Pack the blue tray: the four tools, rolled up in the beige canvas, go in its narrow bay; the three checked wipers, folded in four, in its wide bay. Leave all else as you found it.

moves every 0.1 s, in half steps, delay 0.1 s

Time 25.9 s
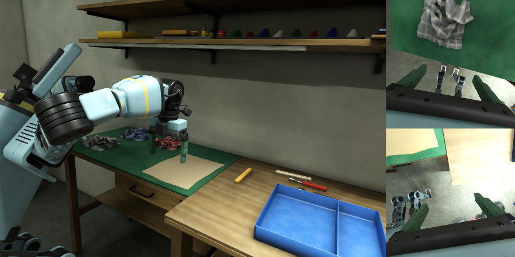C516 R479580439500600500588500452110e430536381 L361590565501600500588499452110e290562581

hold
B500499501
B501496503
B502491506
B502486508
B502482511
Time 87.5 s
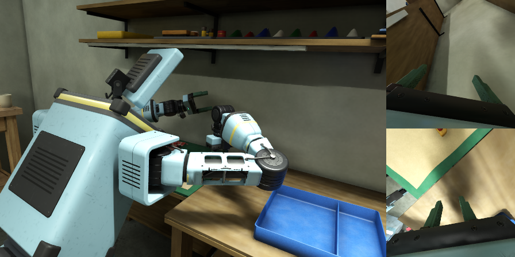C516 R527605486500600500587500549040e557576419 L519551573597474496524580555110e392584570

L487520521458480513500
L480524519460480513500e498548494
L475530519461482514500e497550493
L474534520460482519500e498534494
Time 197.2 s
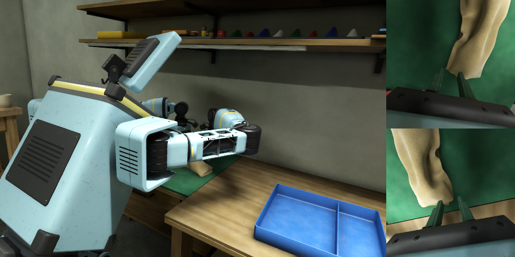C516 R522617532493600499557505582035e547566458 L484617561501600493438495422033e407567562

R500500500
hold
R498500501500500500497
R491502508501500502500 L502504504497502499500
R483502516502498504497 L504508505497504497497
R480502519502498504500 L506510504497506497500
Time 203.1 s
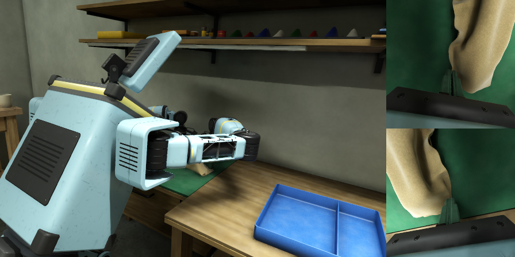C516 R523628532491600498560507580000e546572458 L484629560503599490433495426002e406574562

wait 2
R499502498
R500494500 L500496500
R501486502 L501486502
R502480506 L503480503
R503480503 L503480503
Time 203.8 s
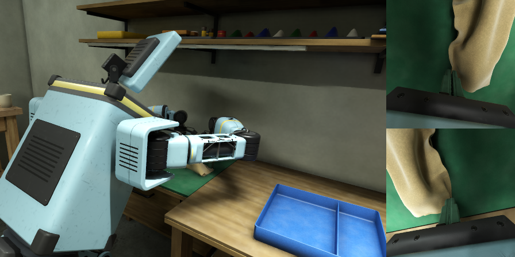C516 R523627532491600498560507580000e546571458 L485627561503599490433494426002e406573562

R503488501
hold
hold
R502492504500500500511 L503498507
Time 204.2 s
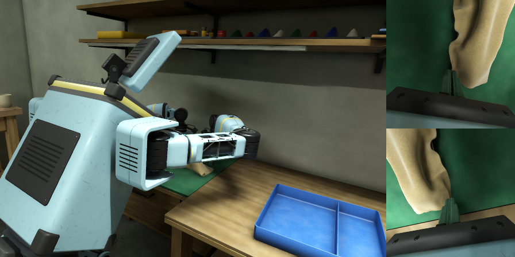C516 R523624532491600498560507580000e546570458 L485625561503599490433494426002e406572562

R502486506500500500522 L507496512
R502484506 L508496514
R502484506500500500515 L509498516
R502482506 L511498515
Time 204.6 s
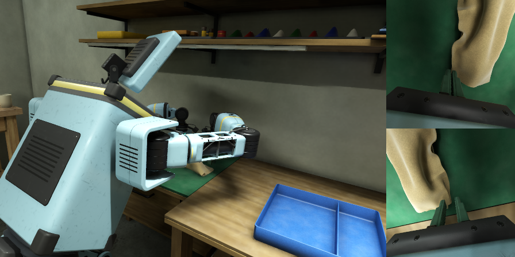C516 R524621533491600498560507580029e546569459 L486624563503599490433494426002e409572560

R504484505 L507496512
L503498507
L502500504
hold
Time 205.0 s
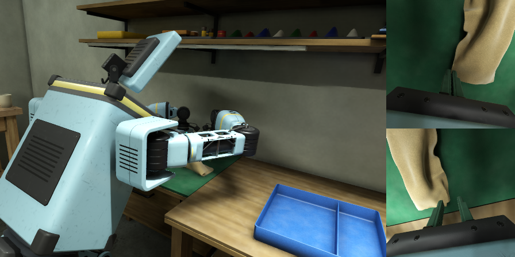C516 R524619534491600498560507580032e546568460 L488624566503599490433494426002e410571560

hold
hold
R488498507502502499500
R477498516503506501500
R474498520503508501500
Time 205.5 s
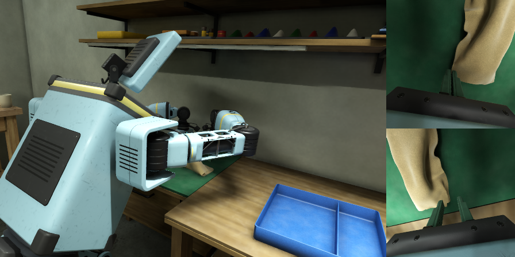C516 R523619535491600499561507579032e545568461 L488624566503599490433494426002e410571560

R474500520501508502500
R474498520501506502500
R474500520503506503500
R479508517503506503500
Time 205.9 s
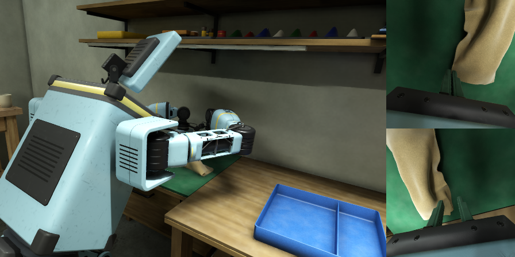C516 R517618540489599500565507576032e542569465 L488624566503599490433494426002e410571560

R483516511e493504509
R490518507500502500500e496502506
R497518503e499502503
R500512500e500504500
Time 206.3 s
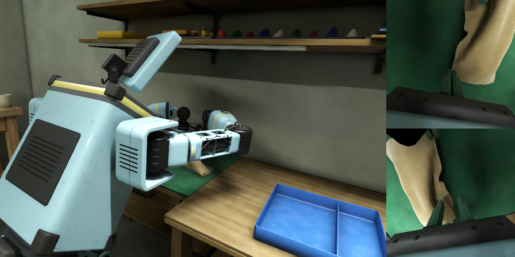C516 R514622542488599501567507574032e541569467 L488624566503599490433494426002e410572560

hold
hold
hold
R500502500
R500506500
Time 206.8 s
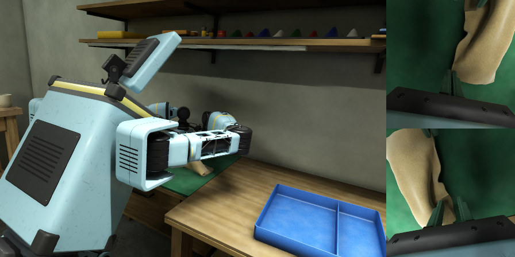C516 R514623542488599501567507574032e541570467 L488624566503599490433494426002e410572560

R500508500
R501508502
R501508502
R500510500
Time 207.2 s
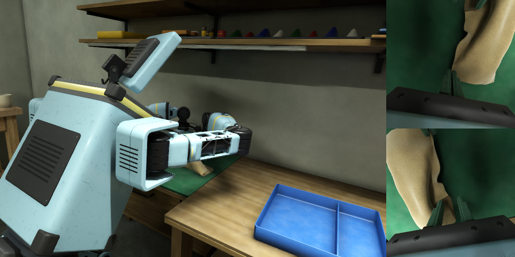C516 R514624542488599501567507574032e541571467 L488624566503599490433494426002e410572560

R502510499
R502508499
R500508500
R500508500
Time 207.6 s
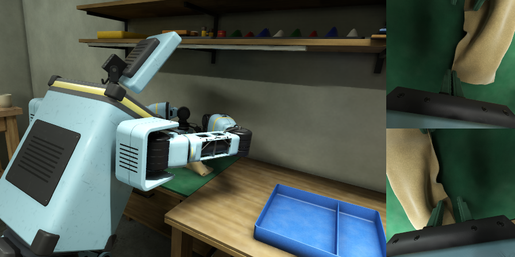C516 R514626542488599501567507574032e541572467 L488624566503599490433494426002e410572560

R500510500
R500510500
R500506500
hold
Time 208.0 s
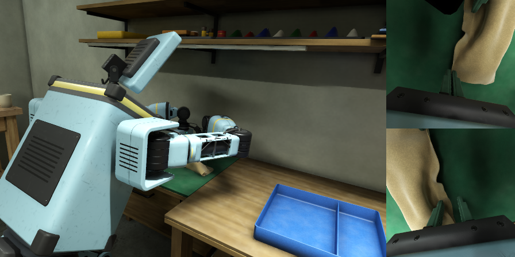C516 R514628542488599501567507574032e541573467 L488624566503599490433494426002e410572560

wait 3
R500502500
R500504500
hold
R500504500
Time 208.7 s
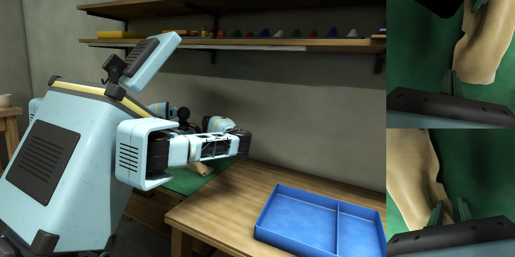C516 R514628542488599501567507574032e541573467 L488624566503599490433494426002e410572560

hold
R498504501
R498504501
R500504500
R499504498502500499492
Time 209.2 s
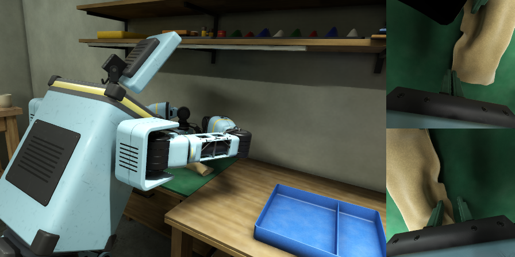C516 R514629542488599501567507574032e541573467 L488624566503599490433494426002e410572560

R497504497
R493504494500500500484
R492504492
R492504492500500500477
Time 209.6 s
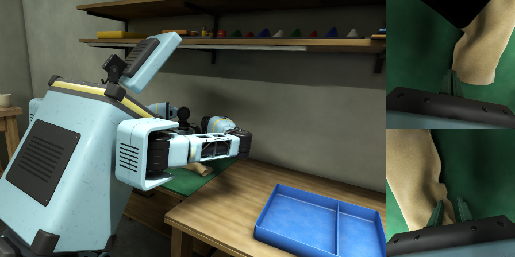C516 R513629541489599502567506574032e541573466 L488624566503599490433494426002e410572560

R494504492
R498504494500500500479
R498504494
R498506494
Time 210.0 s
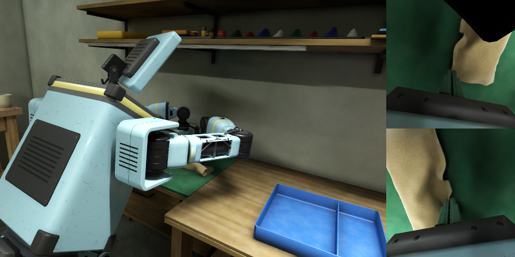C516 R512629540489599502567506574002e542573465 L488624566503599490433494426002e410572560

R498506496
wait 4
R502500499
R503494503
R507488506 L503498501
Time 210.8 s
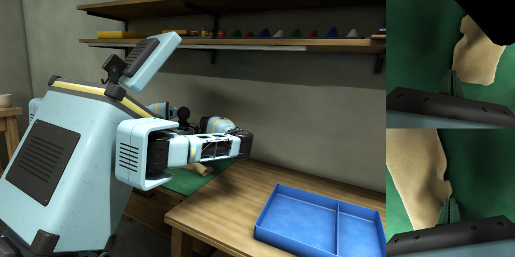C516 R512628540489599502567506574002e542573465 L488624566503599490433494426002e410572560

R508486509
R508486509 L501498502
R508488509
R508490509 L501498502
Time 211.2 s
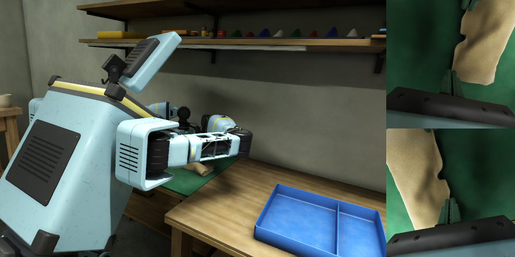C516 R513625542489599502567506574002e541572467 L488624566503599490433494426002e410571559

R509494511 L503500501
R510498513 L503500501
R512500512 L502500504
R512500512 L502500504
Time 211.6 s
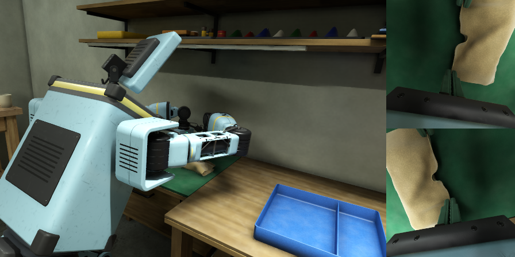C516 R515624544489599502567506574002e540571468 L488623566503599490433494426002e411571559

R509500511 L503500501
R506500508
hold
hold
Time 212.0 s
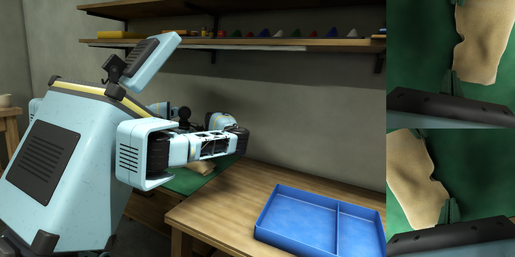C516 R517624546489599502567506574002e539571470 L489623567503599490433494426002e411571559

hold
hold
hold
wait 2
R504504498495498504500 L499506503495496504500
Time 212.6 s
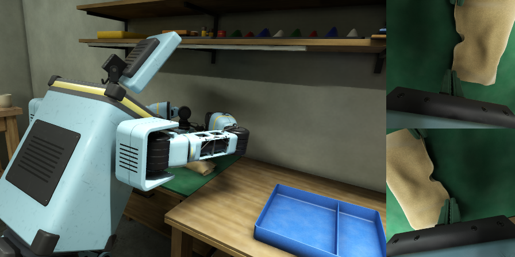C516 R517624546489599502567506574002e539571470 L489623567503599490433494426002e411571559

R507508497489494509500 L498510505489494509500
R509510496488492512500 L500512504488492512500
R509508496489494511500 L499510503488492512500
R509506496489494509500 L499510503489492511500
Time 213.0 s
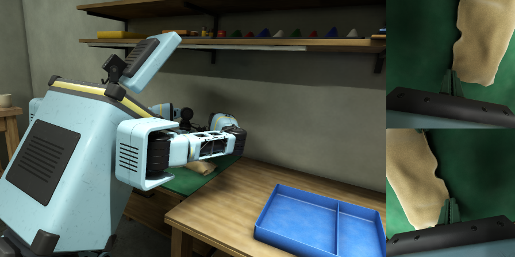C516 R519626546481598493562518576002e537573472 L488626568496598481438482423002e417573555

R507506497489492509500 L499508503491494508500
L499506503494496507500
hold
R499500498500500500500
